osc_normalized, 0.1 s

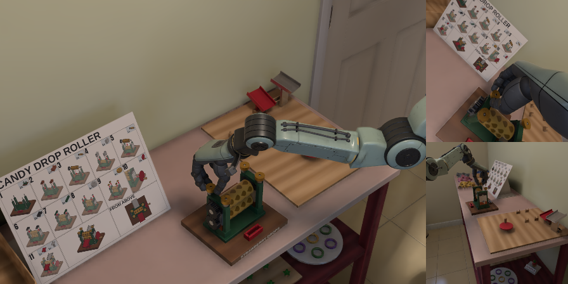R 604 439 171, -1 1 -100, 100 9 -1, 16, tips 19 39 148, 31 75 149, 8 74 149, -13 52 67. Base. Camera -197 1321 1358, 51 -56 -66, -74 -67 0

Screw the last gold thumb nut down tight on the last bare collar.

[0.001, 0.002, 0.005, -0.001, 0.001, -0.220, 0.97, 0.000, 0.000, 0.000, 0.000, 0.000, 0.000, 0.000, 0.000, 0.000, 0.000, 0.000, 0.000, 0.000, 0.000, 0.000]
